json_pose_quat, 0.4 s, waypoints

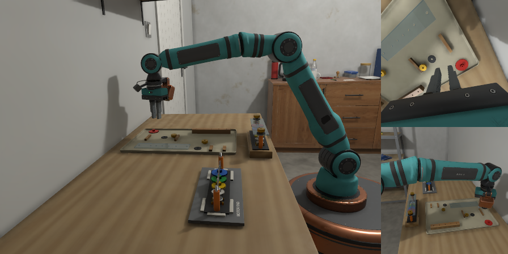R 896 -79 896, 0 0 -100, 77 -64 0, 18. Camera 871 1058 1160, -10 -96 -27, -99 12 -5
{"arm": {"position": [0.896, -0.079, 0.896], "rotation": [0.002, -0.904, -0.427, 0.000], "gripper": 0.018}}

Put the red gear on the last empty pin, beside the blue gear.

{"arm": {"position": [0.916, -0.143, 0.886], "rotation": [-0.001, -0.904, -0.427, 0.001]}}
